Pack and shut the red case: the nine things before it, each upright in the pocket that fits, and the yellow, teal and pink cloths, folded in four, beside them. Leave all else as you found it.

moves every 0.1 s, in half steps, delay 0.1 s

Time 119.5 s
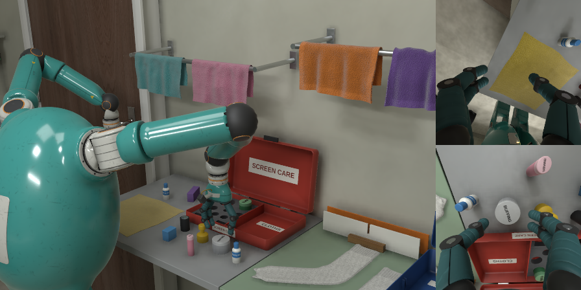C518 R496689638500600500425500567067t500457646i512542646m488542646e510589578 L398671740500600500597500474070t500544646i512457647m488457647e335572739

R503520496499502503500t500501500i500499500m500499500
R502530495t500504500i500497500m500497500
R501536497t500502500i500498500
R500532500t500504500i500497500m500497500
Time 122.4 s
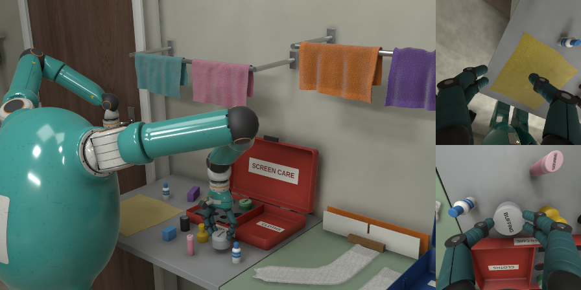C518 R496692638499600500426500567047t500467645i512531646m488532646e511591579 L398671740500600500597500474070t500544646i512457647m488457647e335572739

R495442543
R492466564500498500500
R491488579
R490500586
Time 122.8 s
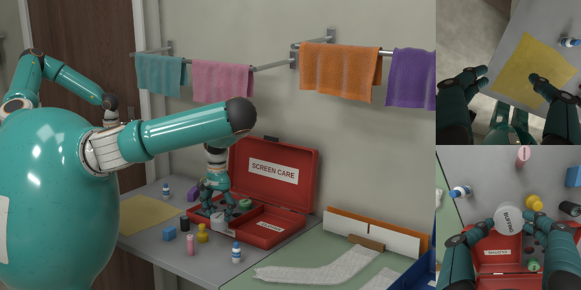C518 R495682648500600500425500567047t500467645i512531646m488532646e510586583 L398671739500600500597500474070t500544646i512457647m488457647e335572739

R490504586e496506585
R488504582
R489502584
R491506583
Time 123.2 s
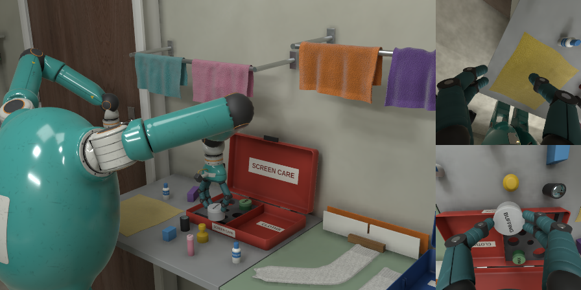C518 R492683667500600499425500567047t500467645i512531646m488532646e509588602 L398671740500600500597500474070t500544646i512457647m488457647e335572739

R493510584
R495512583
R499516581
R501520582e471528571
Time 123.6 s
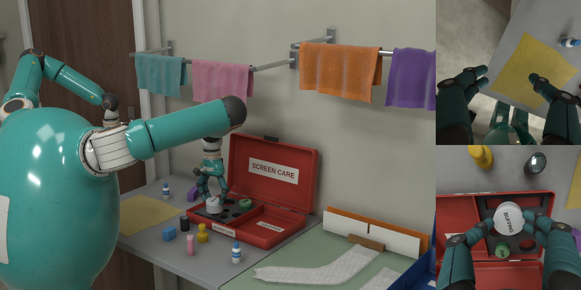C518 R491685685500600499425500567047t500467645i512531646m488532646e505593618 L398671740500600500597500474070t500544646i512457647m488457647e335572739

R503522581e465530569
R512520581e464536565
R525518579e461542560
R537514573e459544557
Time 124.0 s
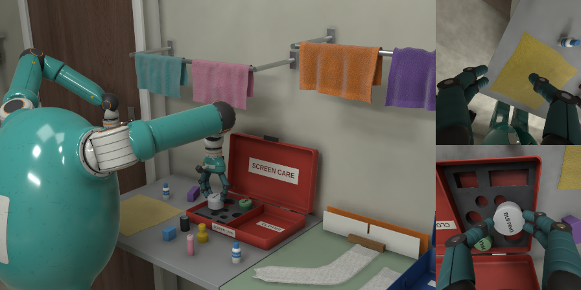C518 R493690703500600499425500567047t500467645i512531646m488532646e498600633 L398671740500600500597500474070t500544646i512457647m488457647e335572739

R547506566e455542552
R544504552e456538545
R533502535e464528534
R521500519e478516518
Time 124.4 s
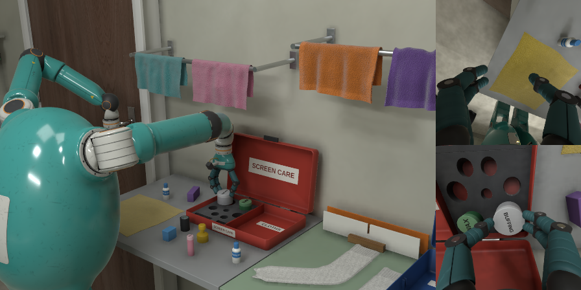C518 R501692716500600499425500566047t500467645i512531646m488532646e488610645 L398671740500600500597500474070t500544646i512457647m488457647e335572739

Re492506506
hold
hold
hold
hold
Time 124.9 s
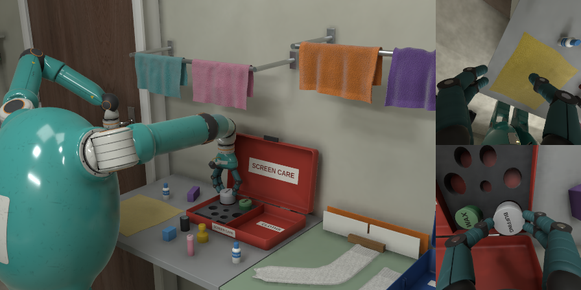C518 R503692717500600500425500567047t500467645i512531646m488532646e485612648 L398671739500600500597500474070t500544646i512457647m488457647e335572739

R500504500
R500508500
R500510500
R500508500
R500510500
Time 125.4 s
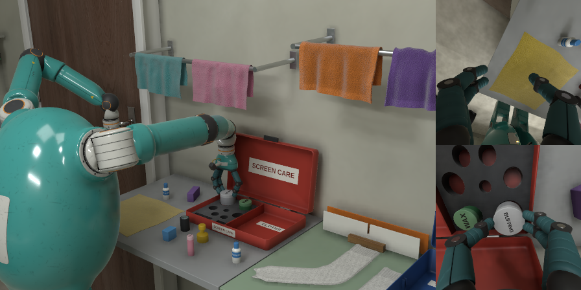C518 R503693717500600500425500567047t500468645i512531646m488532646e485613648 L398671740500600500597500474070t500544646i512457647m488457647e335572739

R500510500
R500510500
R500508500
R500508500
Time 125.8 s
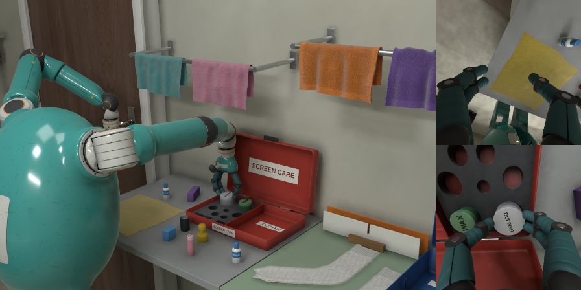C518 R503695717500600500425500567047t500468645i512531646m488532646e484615648 L398671740500600500597500474070t500544646i512457647m488457647e335572739

R500510500
R500510500
R500508500
R500500500
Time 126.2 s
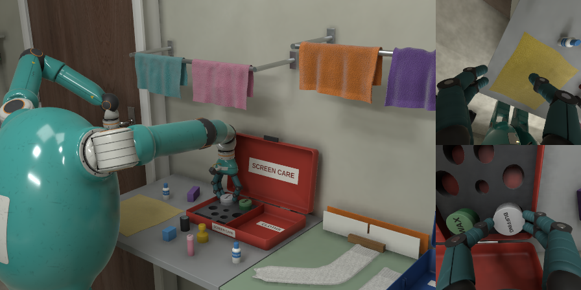C518 R503697717500600500425500567047t500467645i512531646m488532646e483617649 L398671740500600500597500474070t500544646i512457647m488457647e335572739

hold
hold
hold
hold
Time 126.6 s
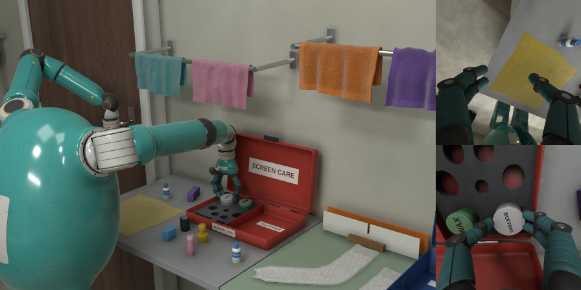C518 R503697717500600500425500567047t500467645i512531646m488532646e484617649 L398671740500600500597500474070t500544646i512457647m488457647e335572739

hold
Rt500509498i500494499m500493499
Rt500503500i500498500m500498500
Rt500499500i500501500m500501500
Rt500498500i500502500m500502500
Rt500498500i500502500m500502500
hold
hold
Ri500501500
Ri500502500
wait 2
R500488500
R498474496
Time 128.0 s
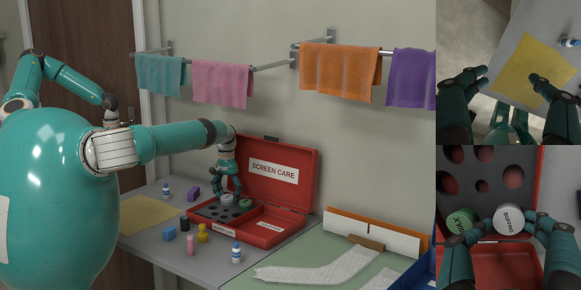C518 R503697717500600500425500567053t500465646i512535646m488534646e483617649 L398671740500600500597500474070t500544646i512457647m488457647e335572739

R487460484
R472458467500498500500t500501500
R459472449500496500500i500499500m500499500
R446488438500496500500i500500501m500500501e546452445
